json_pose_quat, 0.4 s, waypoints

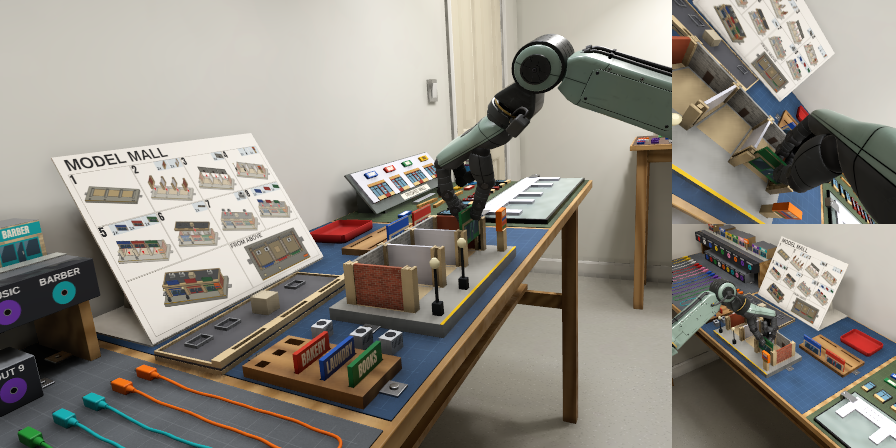R 510 -195 102, -6 -25 -97, 93 -37 4, 0, tips 19 46 149, 32 65 150, 9 66 150, -14 52 67. Base. Camera 523 670 281, 24 -95 -21, -97 -23 -10
{"arm": {"position": [0.510, -0.195, 0.102], "rotation": [0.089, 0.823, 0.553, -0.094], "gripper": 0.000, "thumb": [0.019, 0.046, 0.149], "index": [0.032, 0.065, 0.150], "middle": [0.009, 0.066, 0.150], "ring": [-0.014, 0.052, 0.067]}, "base": [0.000, 0.000, 0.000]}

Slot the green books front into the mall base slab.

{"arm": {"position": [0.510, -0.195, 0.073], "rotation": [0.090, 0.823, 0.554, -0.094], "thumb": [0.020, 0.059, 0.145], "index": [0.030, 0.059, 0.148], "middle": [0.008, 0.060, 0.147]}}
